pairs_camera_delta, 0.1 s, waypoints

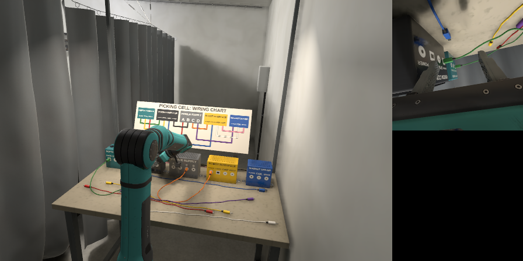R -243 188 1420, -77 53 35, -22 29 -93, 72. Base. Camera 721, 3 -95 -31

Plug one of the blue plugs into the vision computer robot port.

position x=-46 y=+60 z=+28 rotation rx=-0.7 ry=+0.5 rz=-0.4 grip=-3 | base forward=+0 left=+0 turn_left=+0.0
